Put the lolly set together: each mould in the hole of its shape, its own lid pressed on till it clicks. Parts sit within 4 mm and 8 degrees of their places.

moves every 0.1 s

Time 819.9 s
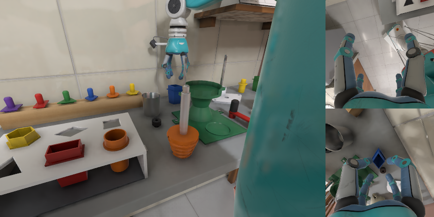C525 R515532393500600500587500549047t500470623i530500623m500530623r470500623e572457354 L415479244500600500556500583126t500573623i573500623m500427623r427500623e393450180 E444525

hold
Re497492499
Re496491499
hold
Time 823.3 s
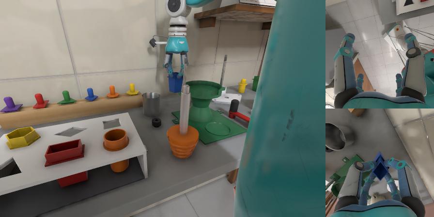C525 R515529392500600500587500550027t500482624i522500624m500522624r480500623e571453353 L415479244501600500556500583126t500573623i573500623m500427623r427500623e393450180 E444525

R501471499
R500477499
R500485500
R501493500
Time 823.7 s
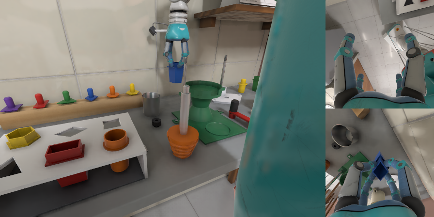C525 R515521392500600500587500550027t500482624i522500624m500522624r480500623e573451352 L415479244501600500556500583126t500573623i573500623m500427623r427500623e393450180 E444525

hold
hold
hold
R494496491500497500500
R486494481500494500500
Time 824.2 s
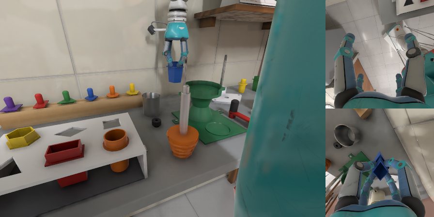C525 R513521390500600500585500552027t500482624i522500624m500522624r480500623e572451352 L415479244500600500556500583126t500573623i573500623m500427623r427500623e393450180 E444525

R477493471500491500500
R471494463500490501500
R468494459500490501500
R468494458500490500500e482494504
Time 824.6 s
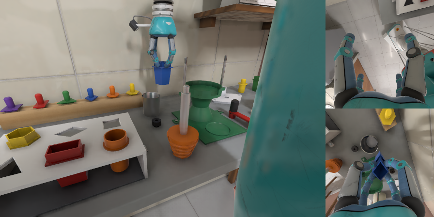C525 R500519374500600500577500564027t500482624i522500624m500522624r480500623e569450353 L415479244500600500556500583126t500573623i573500623m500427623r427500623e393450180 E444525

R468495457500490500500
R467495457500490500500
R467496457500490500500
R467495457500490500500
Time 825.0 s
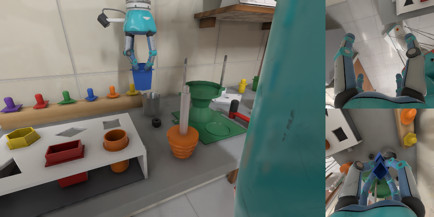C525 R486517356500600501566499575027t500482624i522500624m500522624r480500623e558448355 L415479244500600500556500583126t500573623i573500623m500427623r427500623e393450180 E444525

R467495457500490501500e466495502
R467496458500490501500e462492499
R468497457500490500500
R468498457500490500500
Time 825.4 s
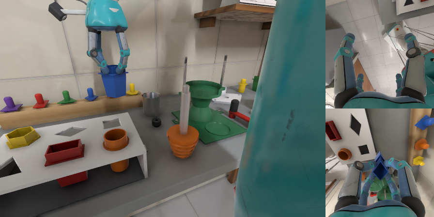C525 R471516338500600501554499584027t500482624i522500624m500522624r480500623e542445355 L415479244500600500556500583126t500573623i573500623m500427623r427500623e393450180 E444525

R468499457500490500500
R469501459500491500500t500507497i488501495m501488495r510501496
R473504463501492501500i488501495m501488495r510501496
R478507469501492501500i488501495m501488495r510501496
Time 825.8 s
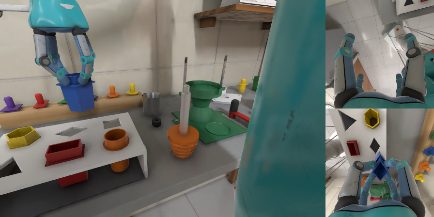C525 R458518322499600502542498591027t500481624i522500624m500522624r480500623e523445352 L415479244500600500556500583126t500573623i573500623m500427623r427500623e393450180 E444525

R485508478501494501500i488501495m501488495r510501496
R491509486500496500500i488501495m501488495r510501496
R497506494500498500500i488501495m501488495r510501496
R500501498i488501495m501488495r510501496
